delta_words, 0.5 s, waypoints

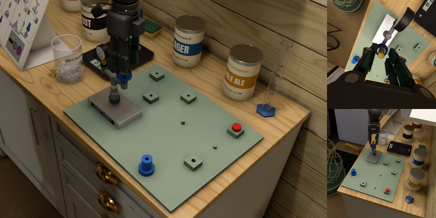R -62 608 842, -1 100 0, 53 1 85, 32. Camera 827, 4 68 74, 100 -6 0

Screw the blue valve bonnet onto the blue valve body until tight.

R up 10 near 1 tipaway 0
